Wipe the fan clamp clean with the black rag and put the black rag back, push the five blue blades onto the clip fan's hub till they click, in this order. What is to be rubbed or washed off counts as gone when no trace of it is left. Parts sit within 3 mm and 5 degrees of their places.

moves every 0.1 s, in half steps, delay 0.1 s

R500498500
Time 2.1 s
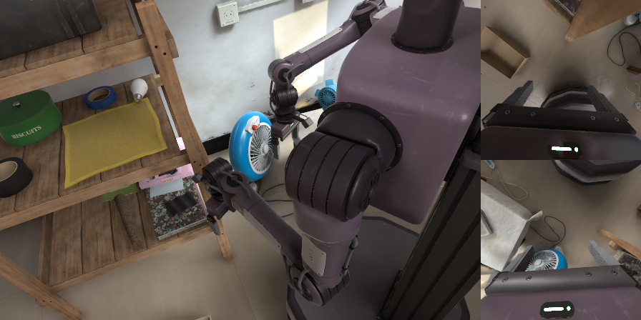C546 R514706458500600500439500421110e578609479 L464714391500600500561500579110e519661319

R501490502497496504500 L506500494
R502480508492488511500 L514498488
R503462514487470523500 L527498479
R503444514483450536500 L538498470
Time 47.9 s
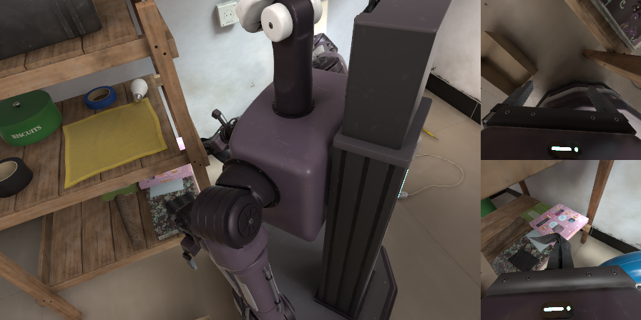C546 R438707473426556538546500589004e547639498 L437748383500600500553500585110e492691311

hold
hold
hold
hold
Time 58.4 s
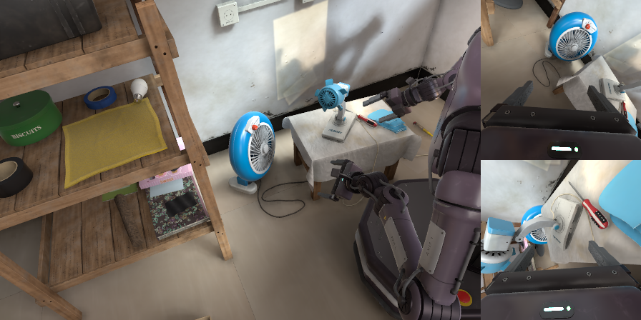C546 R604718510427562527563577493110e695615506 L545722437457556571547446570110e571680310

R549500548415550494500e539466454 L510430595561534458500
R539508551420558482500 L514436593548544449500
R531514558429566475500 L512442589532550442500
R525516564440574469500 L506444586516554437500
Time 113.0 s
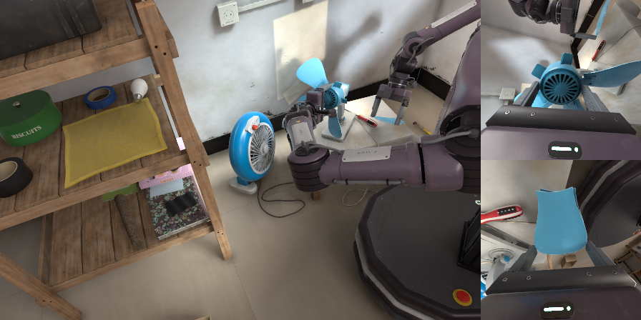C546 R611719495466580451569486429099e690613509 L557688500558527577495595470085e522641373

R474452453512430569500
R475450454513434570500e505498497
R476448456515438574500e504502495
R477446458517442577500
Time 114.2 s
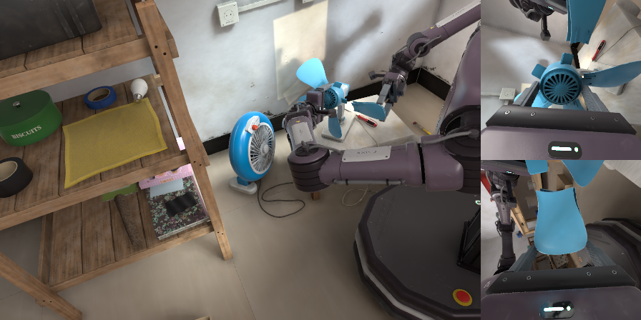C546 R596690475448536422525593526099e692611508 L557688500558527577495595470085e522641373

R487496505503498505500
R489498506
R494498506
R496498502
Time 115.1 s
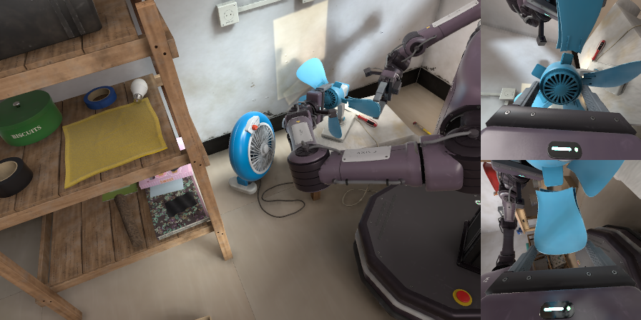C546 R593689477448535422521594528099e690613509 L557688500558527577495595470085e522641373

R495498503
R493498504
R492498507
R492498507
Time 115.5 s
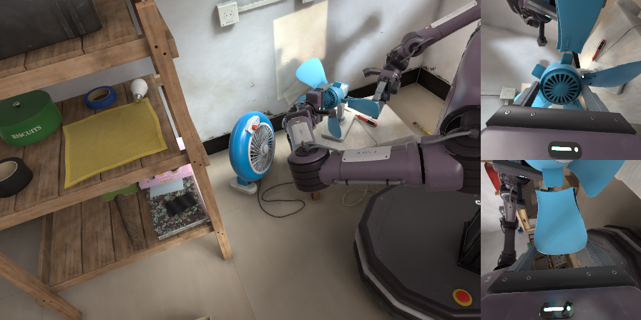C546 R593689478449534421521594527099e690615510 L557688500558527577495595471085e522642373

hold
R494498506
hold
hold
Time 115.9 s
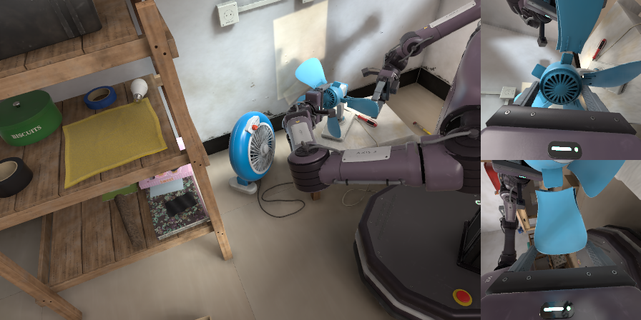C546 R592689478449534421521594527099e689615510 L556688501558527577495595471085e522642373

R500498500501500502500
R504498498
R502498499503500501500
hold
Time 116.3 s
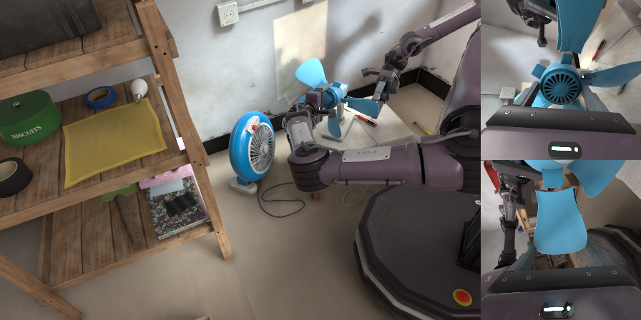C546 R593689478449533421520594527099e689615510 L557688500558527577495595470085e522641373

hold
R499498498
R499498498500502500500
R498498501
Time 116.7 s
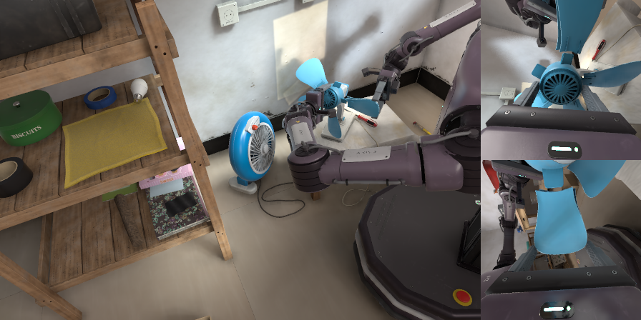C546 R593689478449534421520594527099e690615510 L557688500558527577495595470085e522641373

R495498503
R492498507
R490498507
hold
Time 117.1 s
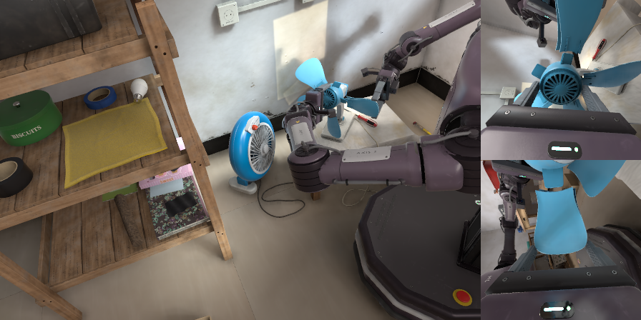C546 R592689478450534420520594527099e689616510 L556688501558527577495595471085e522642373

hold
hold
R499498503501500502500
R504498498
hold
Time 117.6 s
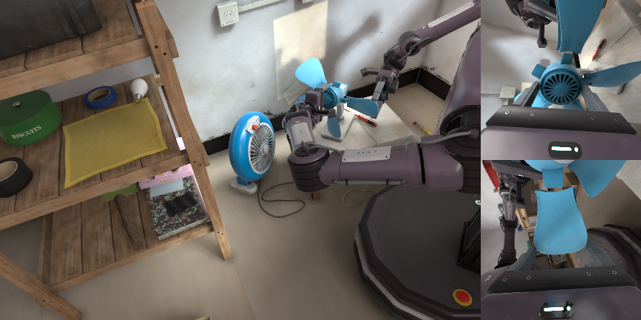C546 R592689478450533420520594527099e689616510 L556688500558527577495595470085e522641373

R500498500502500499500
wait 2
R500498500
hold
R498496501
R495498503
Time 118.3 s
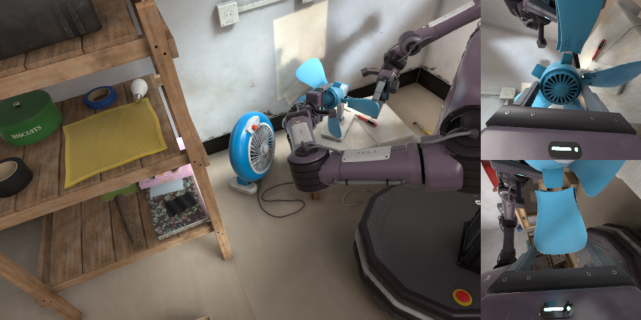C546 R593689478451534420520594527099e689616510 L557688500558527577495595470085e522641373

R492498507501502502500
R490498507
hold
hold
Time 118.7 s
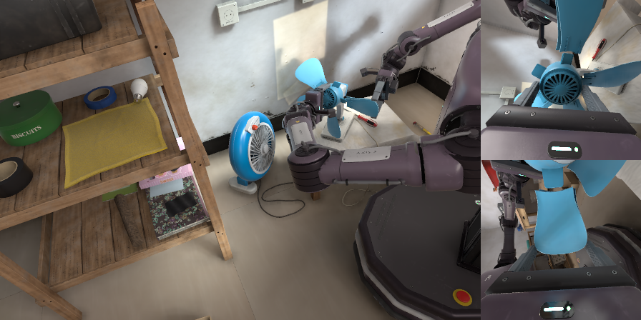C546 R592689478451534419520594527099e689616511 L556688501558527577495595471085e522641373

hold
R498498501
R502498499500502500500
R502498499500500500500
hold
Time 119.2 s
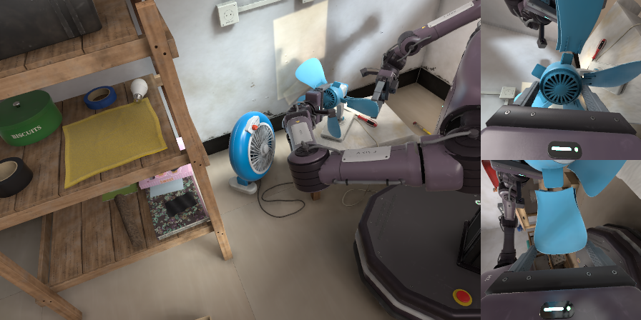C546 R592689478451533419520594527099e689616511 L556688500558527577495595470085e522641373

hold
R499498498
hold
R498498501501502502500
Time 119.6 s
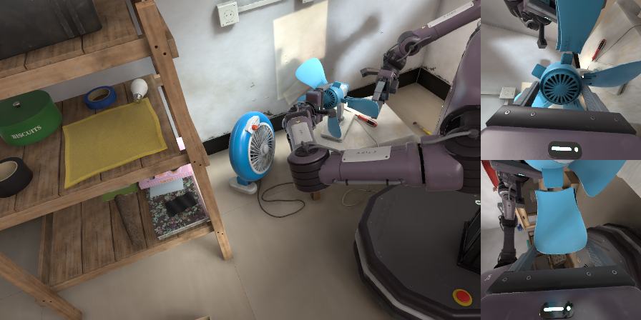C546 R592689478451534419520594527099e689616511 L557688500558527577495595470085e522641373

R495498503
R492498507
R490498507
hold
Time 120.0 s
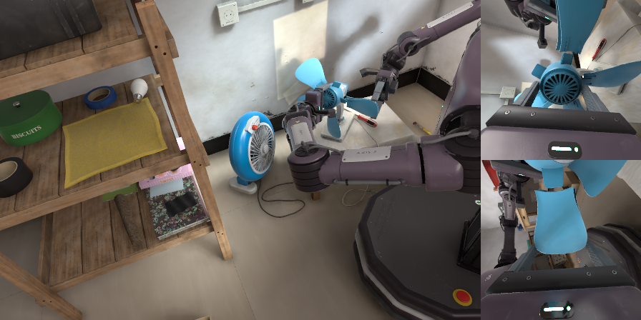C546 R592689478452533419520594527099e688617511 L556688501557527577495595471085e522641373

hold
R494496506
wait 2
R499498503502500499500
R504496500
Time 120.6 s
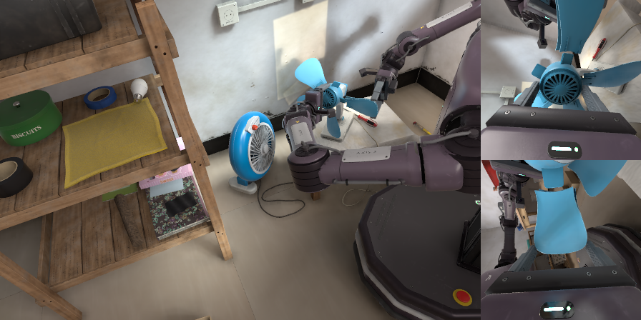C546 R592689478452534419520594527099e688617511 L556688501558527577495595470085e522642373

hold
R500498500501500502500
R498498501
hold
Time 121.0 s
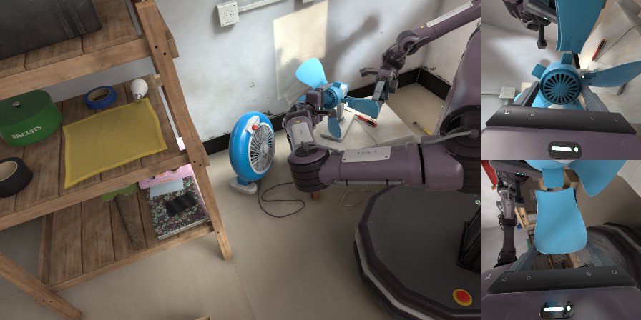C546 R592689478453534419520594527099e688617511 L557688500558527577495595470085e522641373

hold
R500498500
hold
R502498499
R504498495
R508498493
R510498493
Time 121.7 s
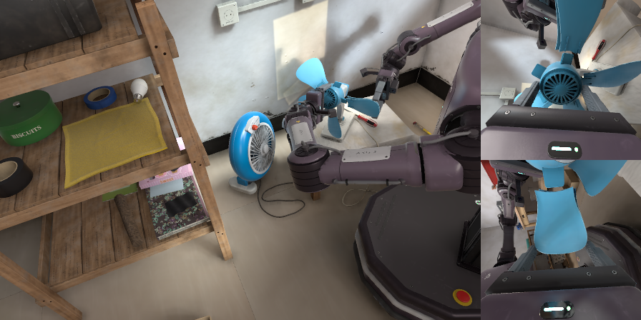C546 R593689477452534419520594528099e689616510 L557688500558527577495595470085e522641373

R510500493501500497500
R511502492499502494500
R512508493498506488500
R514514497496508480500
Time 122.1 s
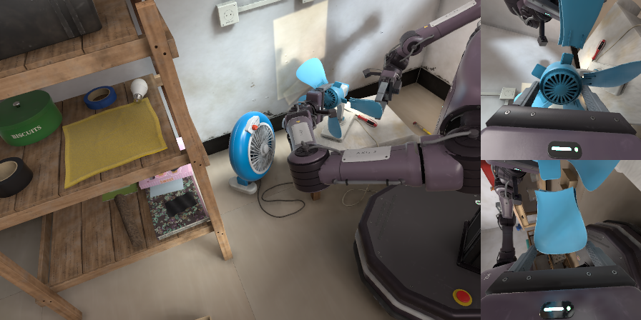C546 R596690476452536420525593526099e690614510 L557688500558527577495595470085e522641373

R514518501495512471500
R515524506493516463500
R515530510491522455500
R517536514491526446500
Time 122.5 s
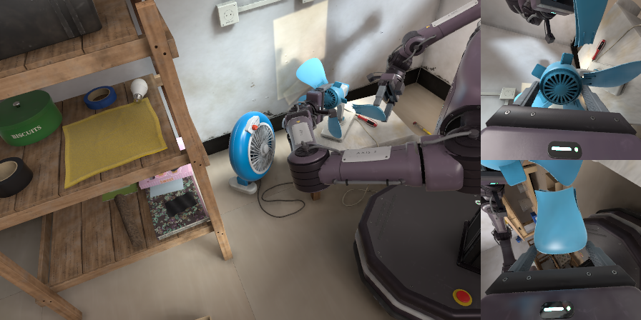C546 R598695477454543422549585518099e690613509 L557688500558527577495595470085e522641373

R518540520490532439500
R518542524491540437500
R518544529490544435500
R520542532490548435500
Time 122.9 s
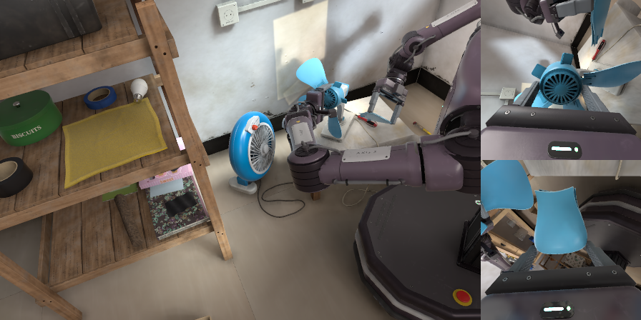C546 R603706483458560432587548489099e690614510 L557688500558527577495595470085e522641373

R521540534493550438500
R523540533494554439500
R524538535494556442500
R525536537495558444500
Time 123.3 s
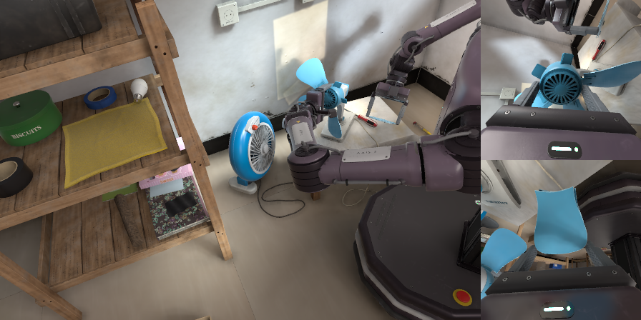C546 R608715491464574444587504450099e689614510 L557688500558527577495595471085e522641373

R525534539496562447500
R525532539497564449500
R526530540499566453500
R526528540503568455500
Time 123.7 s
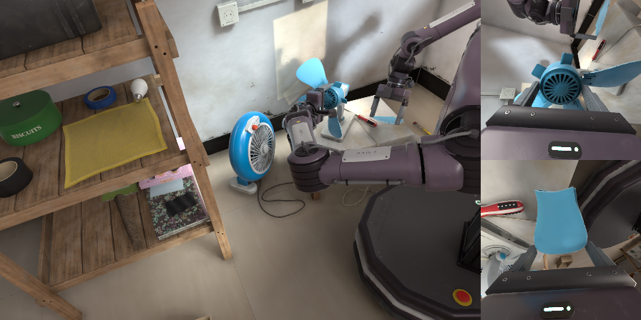C546 R613723500472586458548475416099e689615510 L557688500558527577495595471085e522641373

R527526542502570458500
R528524544504572461500
R528522544506574465500
R528520544508574468500
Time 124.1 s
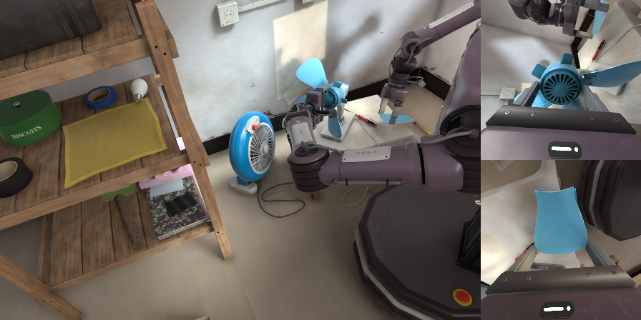C546 R619729510480594474488471405099e689615510 L557688500558527577495595471085e522641373

R529518546509576470500
R531516545511576474500
R530512543514574479500
R527508542514570483500
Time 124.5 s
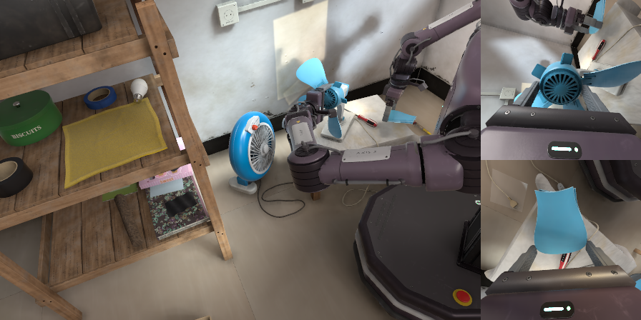C546 R626733520489599491433486427099e689616510 L557688500558527577495595471085e522641373

R525508537511562487500
R521512530510552490500
R518514524510542493500
R515514519509534495500
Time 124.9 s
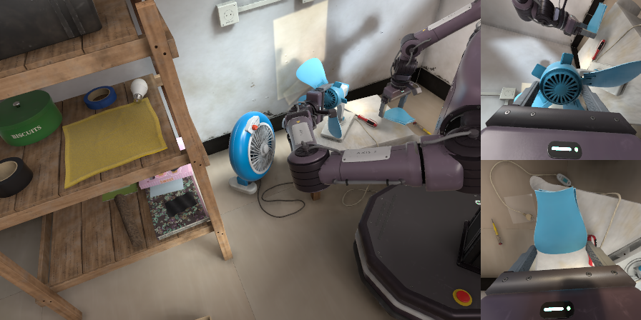C546 R631735528496600502409497459099e688617511 L557688500558527577495595471085e522641373

R509516513507524496500
R505518509505516497500
R502518504
R502518499501502502500
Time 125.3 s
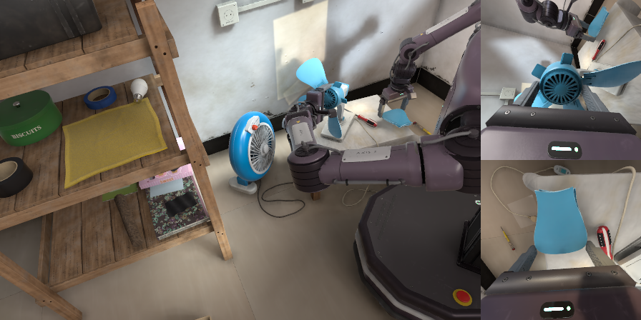C546 R632740530499600506404501472099e687620512 L557688500558527577495595471085e522641373

R502514499
R500510500
R500506500
R502504499
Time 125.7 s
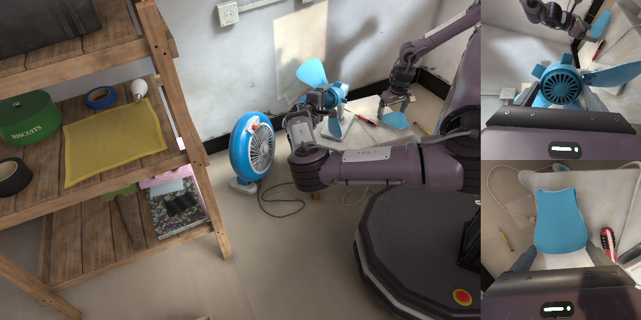C546 R632743530498600506404500472099e686621512 L557688500558527577495595471085e522641373

R501508497
R499514498
R500512500
R500506500
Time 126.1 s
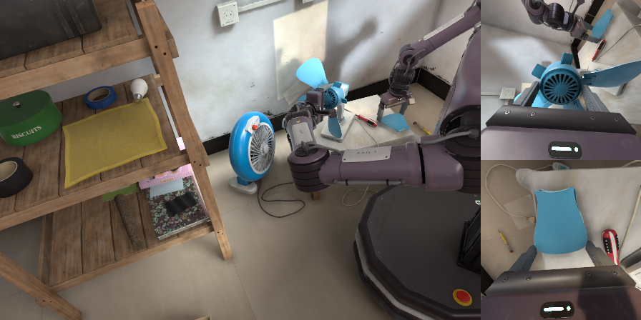C546 R632746530498600506404500472099e685623513 L557688500558527577495595471085e522641373

R499502498
R501500497500500500511
hold
R500498500
R500498500
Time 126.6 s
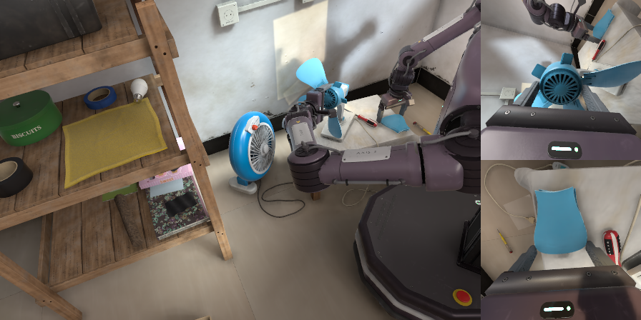C546 R632746530498600506404500472099e685623513 L557688500558527577495595471085e522641373

hold
hold
hold
R502498499495502498500
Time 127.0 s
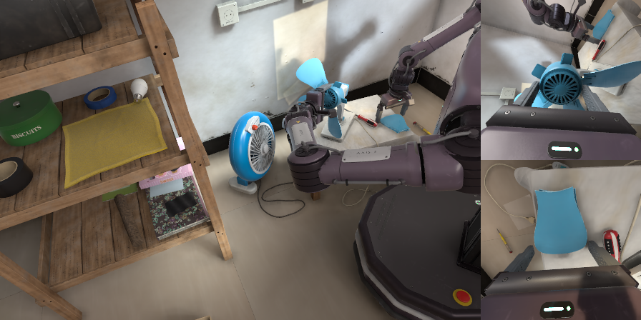C546 R632746530498600506404500472110e685624513 L557688500558527577495595471085e522641373

R501496497489502497500
R499496498492500498500
R500498500497500499500
hold
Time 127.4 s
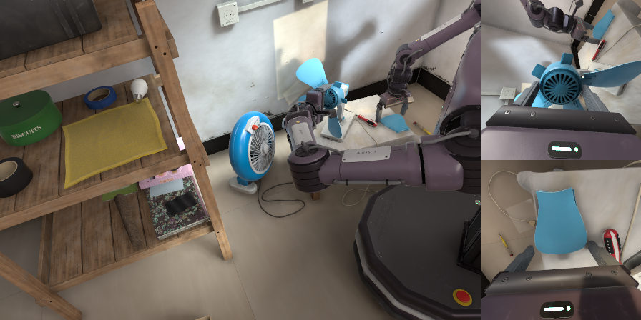C546 R632746530500600500404500473110e684625513 L557688500558527577495595471085e522641373

hold
hold
R499496498503500501486
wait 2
R502498499
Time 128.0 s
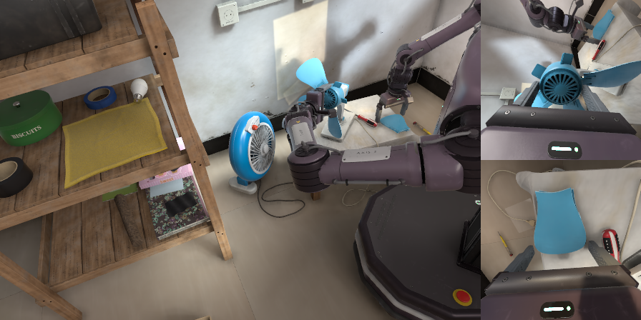C546 R632746530500600501404500473104e684625513 L557688500558527577495595471085e522641373

R502498499500500500490
R501498497500500500490
R502498499500500500490
hold
